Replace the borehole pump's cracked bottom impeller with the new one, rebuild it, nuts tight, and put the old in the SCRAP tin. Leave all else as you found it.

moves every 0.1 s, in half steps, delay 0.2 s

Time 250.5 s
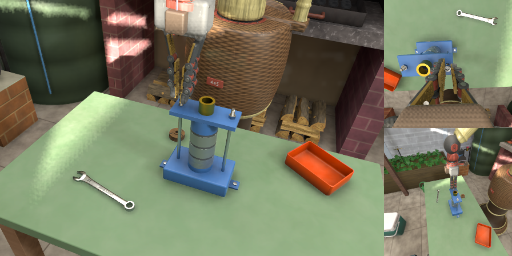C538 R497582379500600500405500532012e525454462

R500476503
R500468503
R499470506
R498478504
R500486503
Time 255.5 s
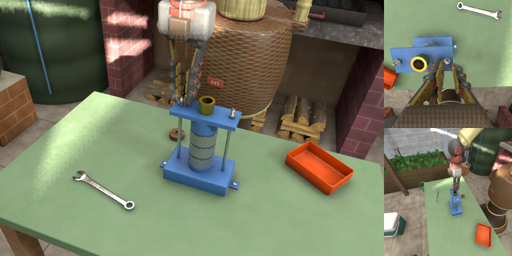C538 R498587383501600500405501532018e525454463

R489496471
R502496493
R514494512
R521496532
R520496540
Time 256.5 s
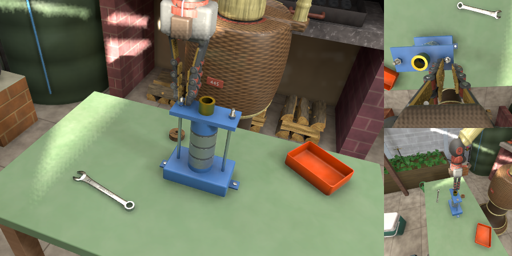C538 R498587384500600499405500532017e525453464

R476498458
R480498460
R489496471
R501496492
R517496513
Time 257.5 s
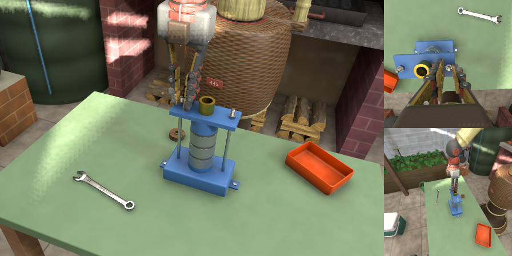C538 R498587381500600500405500532017e525454462

R482498489
R480500470
R478500457
R482498461
R490496470
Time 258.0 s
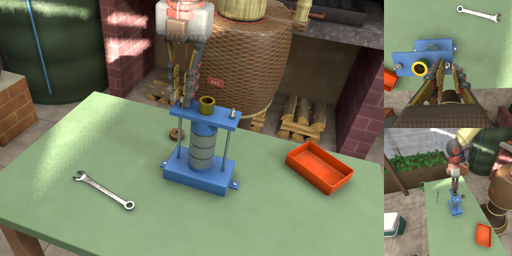C538 R497587380501600500405501532018e524455462

R501496492
R515496514
R522496533
R521494542
R510494544
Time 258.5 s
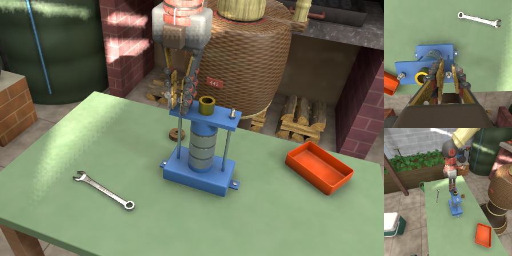C538 R497587377500600500405500532018e523456459

R501496539
R491498514
R484498489
R479498468
R476498458
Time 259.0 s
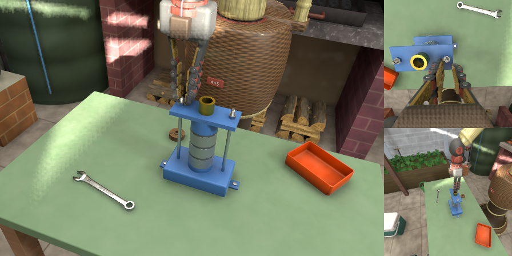C538 R498587384500600500405500532018e525453464

R482496461
R489496471
R501496492
R517496513
R521496532
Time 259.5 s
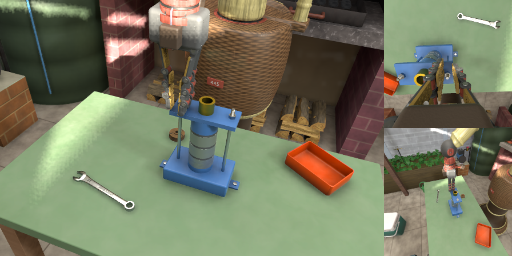C538 R495587375501600500405501532018e522457458

R518494541
R511494534
R500496517
R494498505
hold
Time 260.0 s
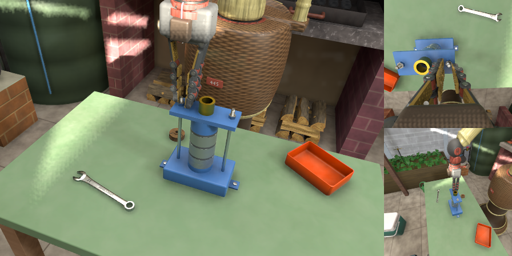C538 R499587382500600500405500532017e525454463

hold
hold
hold
hold
R501498514
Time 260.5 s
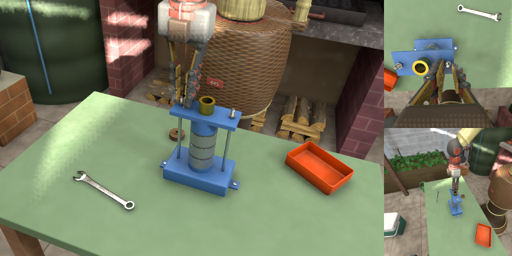C538 R498587382500600500405500532017e525454463

R499498523
R494496512
R488494491
R482496469
R477496455
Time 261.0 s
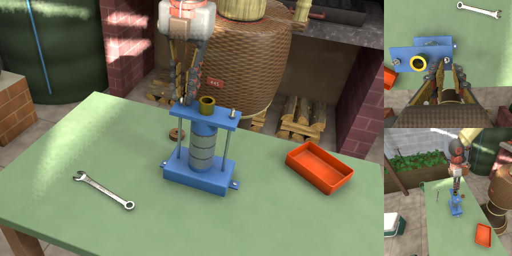C538 R498587384500600500405500532018e525453464

R479496458
R490496470
R502494493
R516494515
R520496527
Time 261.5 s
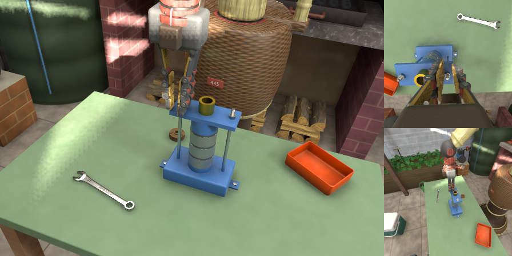C538 R495587375501600500405501532017e522457458

R514496529
R504498522
R497498512
R494498505
hold
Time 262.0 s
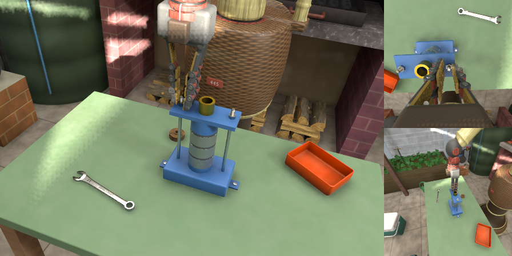C538 R498587380500600500405500532017e525455461

hold
hold
R507496510
R512496516
R508496524
